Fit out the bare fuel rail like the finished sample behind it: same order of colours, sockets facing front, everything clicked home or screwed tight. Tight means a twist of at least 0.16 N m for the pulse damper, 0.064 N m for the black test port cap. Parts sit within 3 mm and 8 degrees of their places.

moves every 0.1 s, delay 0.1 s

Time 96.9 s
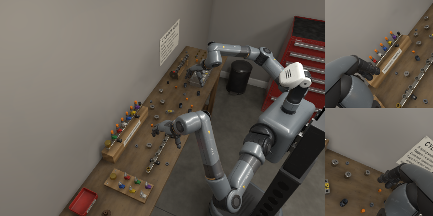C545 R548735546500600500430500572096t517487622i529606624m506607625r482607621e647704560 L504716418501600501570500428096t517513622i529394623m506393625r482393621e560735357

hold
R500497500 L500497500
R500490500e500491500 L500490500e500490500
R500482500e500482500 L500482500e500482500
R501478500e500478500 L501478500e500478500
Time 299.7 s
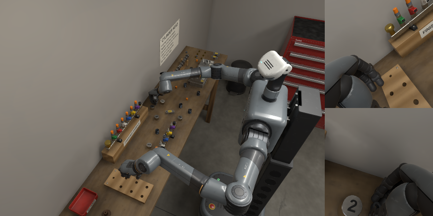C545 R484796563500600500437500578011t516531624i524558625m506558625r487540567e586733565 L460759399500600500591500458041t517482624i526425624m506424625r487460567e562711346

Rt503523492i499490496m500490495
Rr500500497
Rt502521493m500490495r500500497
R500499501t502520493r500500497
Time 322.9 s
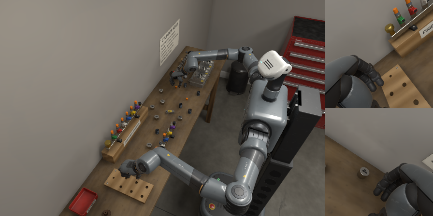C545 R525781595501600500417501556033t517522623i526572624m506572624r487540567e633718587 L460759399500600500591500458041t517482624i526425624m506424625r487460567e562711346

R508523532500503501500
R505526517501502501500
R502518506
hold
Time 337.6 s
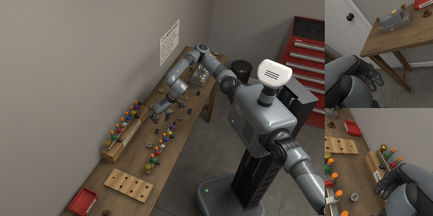C545 R494750469501600500404501471041t517518624i526575625m506576624r487540567e544700557 L537759297500600500596500530041t517482624i526425624m506424625r487460567e651710327

B506501583
B506501581
B506501579
B505501576
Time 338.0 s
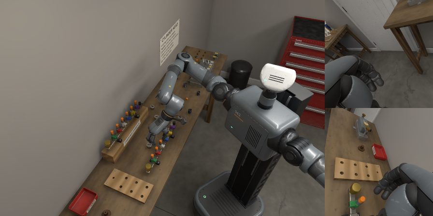C545 R492750438501600500413501451041t517518624i526575625m506576624r487540567e525700539 L571759280500600500587500550041t517482624i526425624m506424625r487460567e673710333

B505501572
B505501567
B505501563
L499500500 B504501557
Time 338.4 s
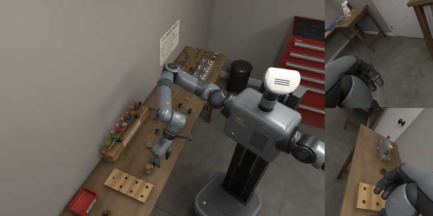C545 R498750405500600500428501431041t517518624i526575625m506576624r487540567e504700508 L614759270500600500572500569041t517482624i526425624m506424625r487460567e701710349

B503501552
B503500546
L499499501 B502500539
R499500501 B502500532
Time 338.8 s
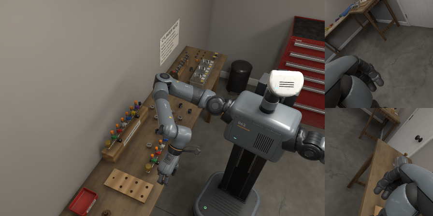C545 R505750387500600501438501422041t517518624i526575625m506576624r487540567e498700493 L638759270500600500562500579041t517482624i526425624m506424625r487460567e712710357

B502500526
R499500501 B501500519
L499500500 B500500512
L499499500
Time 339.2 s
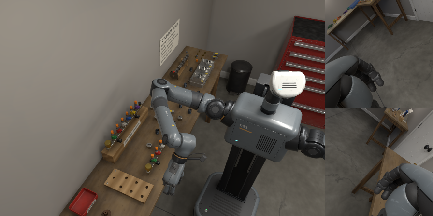C545 R510750377500600501445501417041t517518624i526575625m506576624r487540567e494700482 L652759271500600500555500584041t517482624i526425624m506424625r487460567e719711365

L499499500 B494500500
R499500501 B484500499
B472500500
B463500502
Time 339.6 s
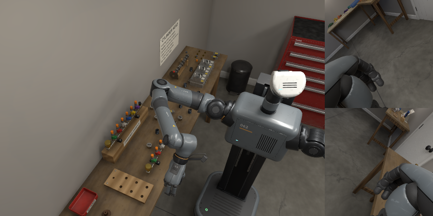C545 R511750380501600501445501417041t517518624i526575625m506576624r487540567e498700488 L653760274500600501555499584041t517482624i526425624m506424625r487460567e722711370

B453500502
B446500502
B440500501
B436500501
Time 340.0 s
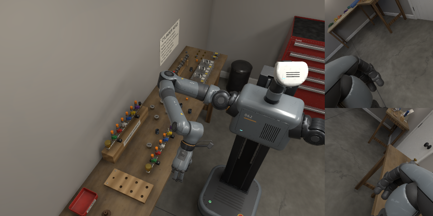C545 R521750396500600501445501417041t517518624i526575625m506576624r487540567e506700502 L663759290500600500555500584041t517482624i526425624m506424625r487460567e730711384

B434500500
B433500500
B434500499
B438500499
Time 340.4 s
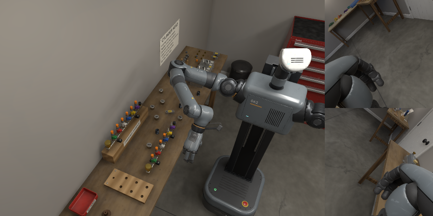C545 R535750421500600500445501417041t517518624i526575625m506576624r487540567e520700527 L677759315500600500555500584041t517482624i526425624m506424625r487460567e744711409

B442500499
B449500499
B456500499
B466500499
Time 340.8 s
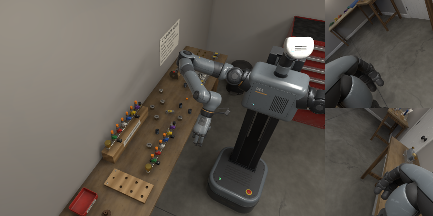C545 R549749446500600500444500417041t517518624i526575625m506576624r487540567e535700553 L691759340500600500555500583041t517482624i526425624m506424625r487460567e759711434

B476500500
B487500500
B496500498
B500500491
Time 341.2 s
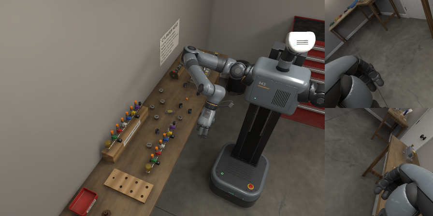C545 R554749454500600500445500417041t517518624i526575625m506576624r487540567e538699559 L696759348500600500555500584041t517482624i526425624m506424625r487460567e762711440

B501500480
L499500501 B500500468
B499500458
R499500503 L498498502 B499500451
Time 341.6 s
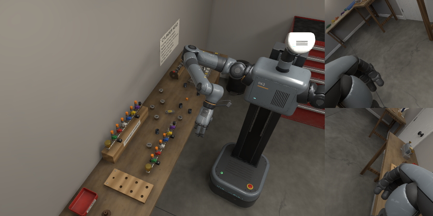C545 R549750460500600501439501420041t517518624i526575625m506576624r487540567e541700569 L684759345500600500560500580041t517482624i526425624m506424625r487460567e755711433

L498499500 B499500444
B499500438
B499500431
B500500427
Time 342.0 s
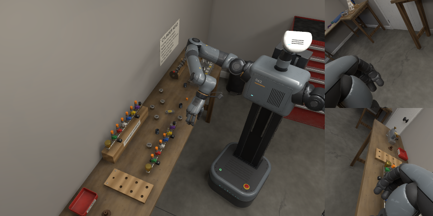C545 R539750482500600500427501432041t517518624i526575625m506576624r487540567e551699591 L652759345500600501573500568041t517482624i526425624m506424625r487460567e736711418

L499499501 B500500422
R499500501500501500500 B499500420
B499500418
B499500419
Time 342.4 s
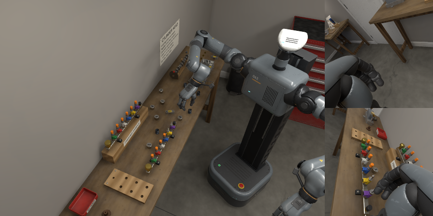C545 R532750513501600500412501452041t517518624i526575625m506576624r487540567e570699616 L610759353500600500587500549041t517482624i526425624m506424625r487460567e709711404

B499500420
B499500423
B500500427
B500500432
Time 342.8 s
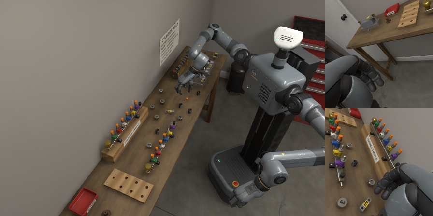C545 R533750545501600500404501474041t517518624i526575625m506576624r487540567e593699636 L571759371500600500596500528041t517482624i526425624m506424625r487460567e679711398

B499500438
B499500446
L502499500 B500500455
R501499499 B500500463
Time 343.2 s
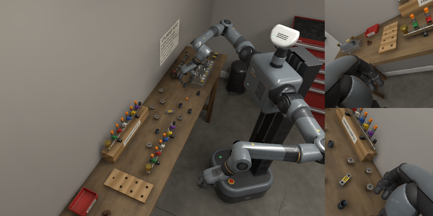C545 R538750566501600500401501490041t517518624i526575625m506576624r487540567e609699645 L547759389500600500599500512041t517482624i526425624m506424625r487460567e662711397

B500500472
L500501498 B500500483
R500500498500499500500 L502500498 B500500493
hold
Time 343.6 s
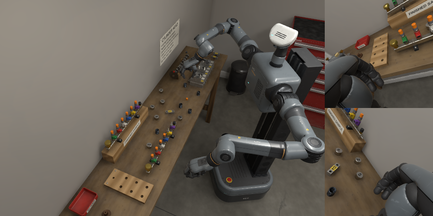C545 R542750578501600500400501499041t517518624i526575625m506576624r487540567e620699650 L535759400500600500600500503041t517482624i526425624m506424625r487460567e650711398

L501500499
hold
hold
hold
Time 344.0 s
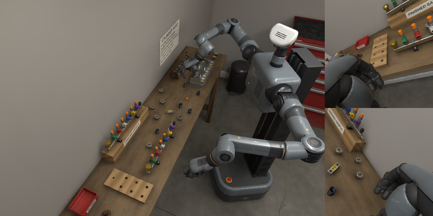C545 R542750577501600500400501498041t517518624i526575625m506576624r487540567e620700650 L536759400500600500600500503041t517482624i526425624m506424625r487460567e650711398

R498496514500502500500t499501500m500499500
R496493530500505500500
R496499543500509500500
R497507550500510500500
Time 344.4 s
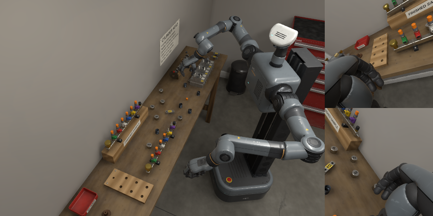C545 R541748585501600500400501503040t517518624i526575625m506575624r487540567e628689649 L536759400500600500600500503041t517482624i526425624m506424625r487460567e650711398

R498511552500511500500
R500511552500511501500
R503512552500511501500
R507512552500511500500
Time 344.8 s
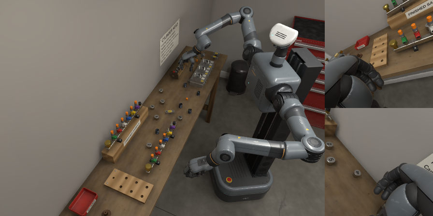C545 R541753608500600500402500519040t517519624i526575625m506575624r487540567e640674642 L536759400500600500600500503041t517482624i526425624m506424625r487460567e650711398

R510512552500511500500
R512512551500511500500
R513512550500511500500
R514513550500511500500
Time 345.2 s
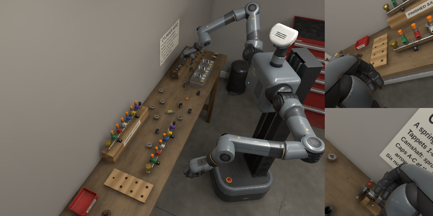C545 R545757627500600500405500533040t516519624i526575625m506575624r487540567e645668638 L536759400500600500600500503041t517482624i526425624m506424625r487460567e650711398

R515513549500511500500
R515512549501511500500
R515512550501511500500
R515513550500511500500
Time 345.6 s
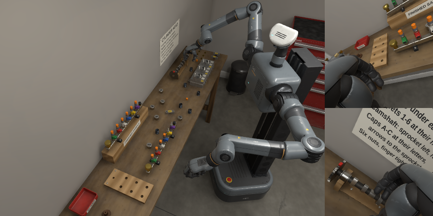C545 R552763648500600500412500548040t516519624i526575625m506575624r487540567e647666637 L536759400500600500600500503041t517482624i526425624m506424625r487460567e650711398

R515513549500510500500
R515512550501510500500
R515512549501511500500
R515512549500511500500
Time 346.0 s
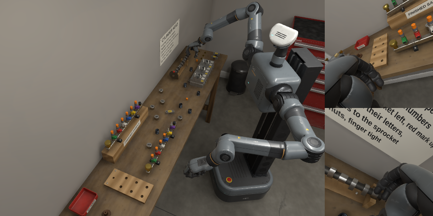C545 R560769673500600500422500563040t516519624i526575625m506575624r487540567e647670639 L536759400500600500600500503041t517482624i526425624m506424625r487460567e650711398

R515512549500511500500
R515512550501511500500
R515512549501511500500
R515512548501510500500
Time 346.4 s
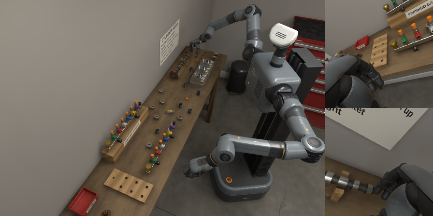C545 R566773691500600499432500573040t516519624i526575625m506575624r487540567e646674642 L536759400500600500600500503041t517482624i526425624m506424625r487460567e650711398

R512513541501508500500
R509512531501506500500
R505507516
R502502505
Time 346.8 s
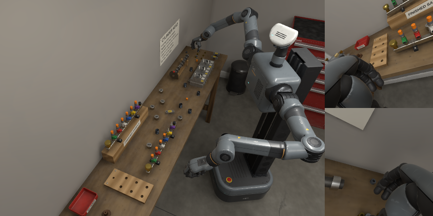C545 R571779709500600500442500581040t516519624i526575625m506575624r487540567e644681646 L536759400500600500600500503041t517482624i526425624m506424625r487460567e650711398

R501500500500501500500
hold
hold
R506489498
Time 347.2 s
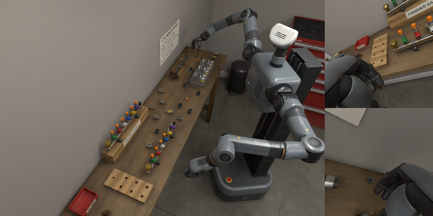C545 R572779710500600500443500582040t516519624i526575625m506575624r487540567e644681647 L536759400500600500600500503041t517482624i526425624m506424625r487460567e650711398

R513478494
R522472490
R528473487
R528476487
